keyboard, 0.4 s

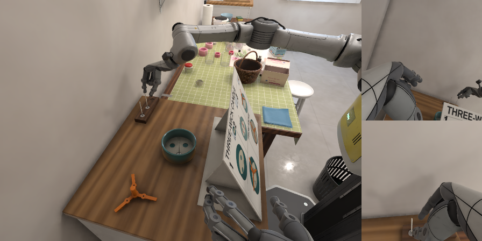R -138 448 638, -30 88 -37, -77 1 64, 8, tips 16 33 134, 17 67 135, 7 47 80, -11 43 71. L 110 321 137, -13 44 89, 98 19 4, 104, tips 9 10 133, 25 -112 135, 6 -113 135, -11 -113 131. Base. Camera 599, -1 70 72, 100 1 0

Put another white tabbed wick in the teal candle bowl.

R> a21 f24 w49 e11
